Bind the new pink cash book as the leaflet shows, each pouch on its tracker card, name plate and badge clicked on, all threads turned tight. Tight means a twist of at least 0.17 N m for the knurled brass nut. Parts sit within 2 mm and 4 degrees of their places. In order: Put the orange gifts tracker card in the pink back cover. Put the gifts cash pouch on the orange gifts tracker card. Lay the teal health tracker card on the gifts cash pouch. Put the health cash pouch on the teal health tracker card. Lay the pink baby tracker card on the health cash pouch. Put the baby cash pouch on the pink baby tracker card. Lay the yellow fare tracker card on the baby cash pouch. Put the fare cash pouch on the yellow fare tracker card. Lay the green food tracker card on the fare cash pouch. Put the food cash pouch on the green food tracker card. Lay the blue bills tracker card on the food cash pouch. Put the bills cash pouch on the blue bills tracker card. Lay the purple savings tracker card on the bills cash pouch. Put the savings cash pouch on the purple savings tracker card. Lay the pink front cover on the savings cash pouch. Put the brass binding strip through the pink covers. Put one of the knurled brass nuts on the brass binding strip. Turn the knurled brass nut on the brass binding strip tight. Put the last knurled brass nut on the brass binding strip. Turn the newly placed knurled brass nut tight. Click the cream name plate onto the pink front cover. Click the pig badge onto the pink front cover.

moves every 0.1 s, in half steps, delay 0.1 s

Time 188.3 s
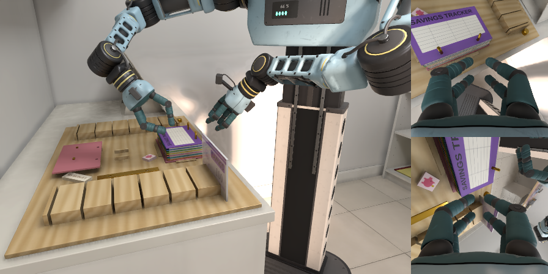C520 R474556426559580491580444523015t519485631i519516631m481515631r481484631e450484502 L505566459438571533521475594019t519518631i519482631m481482631r481518631e579516377

R581444415495498547500
R581458415496498545500
R581472415495496547500e488504397
R583486416493496547500
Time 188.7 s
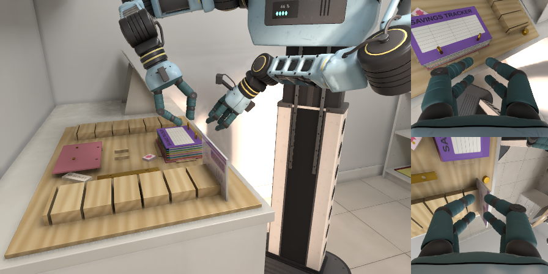C520 R486549412535593490591468526015t519485631i519516631m481515631r481484632e448485490 L504566459438572533521475594019t519518631i519482631m481482631r481518631e579516377

R583494416493496547500
R579508423494498543500
R569520432495498536500
R551538451496498528500
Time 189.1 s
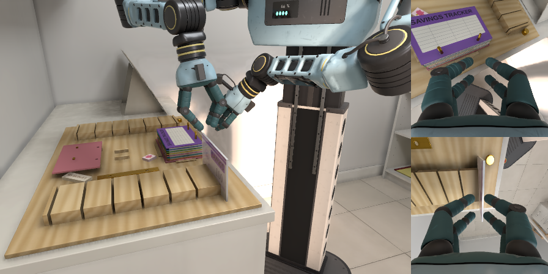C520 R497550400513598488595490528015t519485631i519516631m481515631r481484632e448486473 L505566459438571533521475594019t519518631i519482631m481482631r481518631e579516377

R530554473
R514560490
R504554500
R501538503
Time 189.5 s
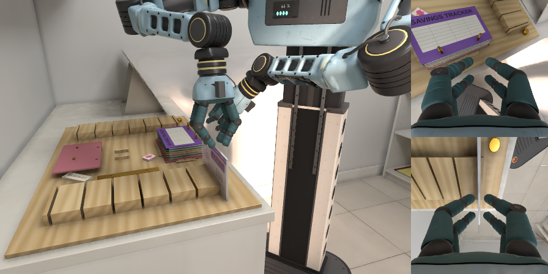C520 R502559395504599487596500529015t519485631i519516631m481515631r481484632e453491461 L505566459438572533521475594019t519518631i519482631m481482631r481518631e579516377

R501520503
hold
hold
hold
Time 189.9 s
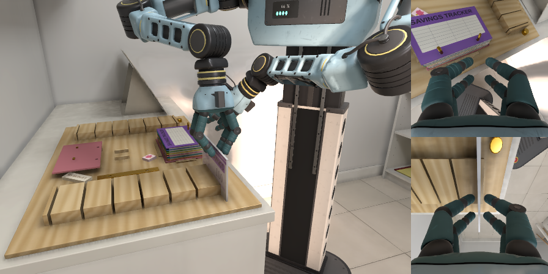C520 R502562395504599487596500529015t519485631i519516631m481515631r481484632e453492461 L505566459438571533521475594019t519518631i519482631m481482631r481518631e579516377

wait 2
Rt500505500i500494500m500494500r500506500
hold
Rt500506500m500494500r500506500
Rt500506500i500494500m500494500r500506500
Rt500506500i500494500m500494500r500506500
